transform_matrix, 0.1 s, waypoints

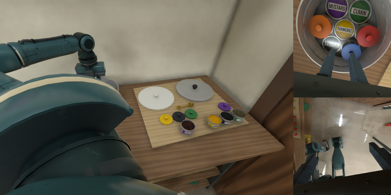R 338 -239 251, 0 0 -100, 1 -100 0, 110. L 166 617 117, -2 0 -100, 92 -39 -2, 29. Base. Head 55 40. Camera 78 70 483, 43 63 -65, 82 -57 0
right matrix: 1.000 0.008 -0.002 0.338 0.008 -1.000 -0.005 -0.239 -0.002 0.005 -1.000 0.251; gripper: 0.110
left matrix: 0.395 0.919 -0.020 0.166 0.919 -0.395 0.001 0.617 -0.007 -0.019 -1.000 0.117; gripper: 0.029
base: 0.000 0.000 0.000
head: 0.967 0.704

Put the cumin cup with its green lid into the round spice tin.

right matrix: 1.000 0.000 0.000 0.338 0.000 -1.000 0.000 -0.239 0.000 0.000 -1.000 0.251
left matrix: 0.403 0.915 -0.014 0.234 0.915 -0.403 -0.007 0.537 -0.012 -0.010 -1.000 0.107
base: 0.000 0.000 -0.001
head: 0.959 0.703
